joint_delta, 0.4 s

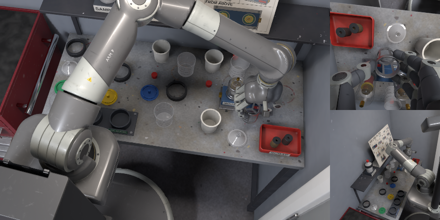R joints 10 68 -70 93 44 83 143, 412 -478 125, 0 0 -100, -13 99 0, 49, tips 0 -32 175, 30 26 176, 0 41 179, -30 27 176. Torso joints 856. Base. Camera -183 -330 1199, 43 12 -90, 24 -97 -1

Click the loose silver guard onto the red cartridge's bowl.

R504431472431379585482485t500528490i500491498m500469492r500489497 B500500500
